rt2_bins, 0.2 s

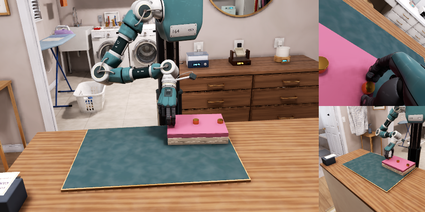R 364 -133 963, 0 1 -100, 91 -41 0, 33, tips 15 23 124, 24 70 125, 6 71 125, -10 40 65, -22 39 58. Base. Camera 1405 -462 1495, -89 24 -39, 27 96 -4

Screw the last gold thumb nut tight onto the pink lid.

0 127 128 128 127 128 212 168 128 128 128 128 128 128 128 128 128 128 128 128 128 128 129 128 128 128
